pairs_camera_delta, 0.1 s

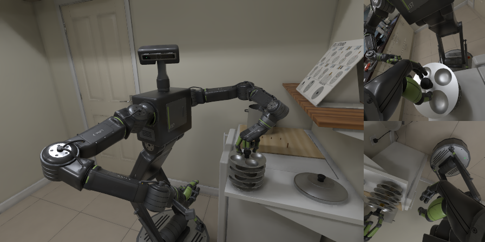R 54 252 705, 60 -34 72, -2 90 44, 17, tips 15 31 124, 23 63 125, 6 63 125, -10 40 66, -21 39 60. L 300 136 834, 6 93 37, 100 -7 0, 46, tips 15 -16 124, 24 -77 126, 6 -77 125, -10 -40 66, -22 -40 59. Base. Camera 1450, -4 -94 -34

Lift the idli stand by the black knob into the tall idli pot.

R: position x=+0 y=+0 z=+0 rotation rx=-0.1 ry=+0.0 rz=+0.1 grip=+1 middle middle_x=+0 middle_y=+1 middle_z=-1 ring ring_x=+0 ring_y=+0 ring_z=-1 little little_x=+0 little_y=+0 little_z=+0 | L: position x=-1 y=+1 z=+1 rotation rx=-1.8 ry=-23.3 rz=-8.9 grip=+1 thumb thumb_x=+0 thumb_y=+0 thumb_z=+0 index index_x=+0 index_y=+0 index_z=+0 middle middle_x=-1 middle_y=+0 middle_z=+0 ring ring_x=+0 ring_y=+0 ring_z=-1 little little_x=+1 little_y=+0 little_z=+0 | base forward=+0 left=+0 turn_left=+0.0
